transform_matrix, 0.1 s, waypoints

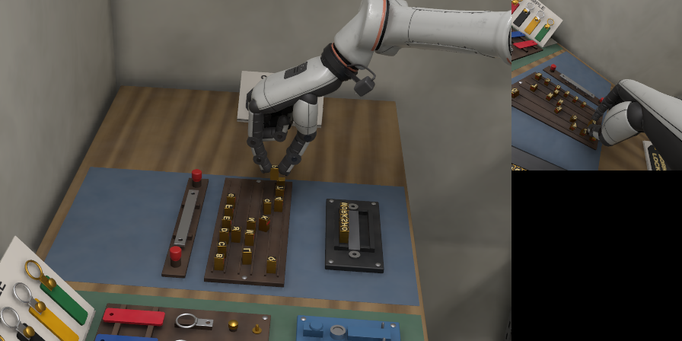R 628 -197 78, 6 2 -100, 95 30 7, 0, tips 22 51 176, 23 81 178, 9 62 94, -14 58 83, -30 58 76. Base. Camera 170 947 799, 34 -79 -51, -91 -41 3
matrix: -0.303 0.951 0.063 0.628 0.953 0.302 0.020 -0.197 0.001 0.066 -0.998 0.078; gripper: 0.000; thumb: 0.022 0.051 0.176; index: 0.023 0.081 0.178; middle: 0.009 0.062 0.094; ring: -0.014 0.058 0.083; little: -0.030 0.058 0.076
base: 0.000 0.000 0.000

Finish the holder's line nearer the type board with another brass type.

matrix: -0.304 0.951 0.054 0.501 0.953 0.304 0.024 -0.127 0.007 0.059 -0.998 0.077; thumb: 0.023 0.062 0.173; index: 0.025 0.070 0.174; middle: 0.009 0.063 0.089; ring: -0.014 0.061 0.079; little: -0.031 0.059 0.072
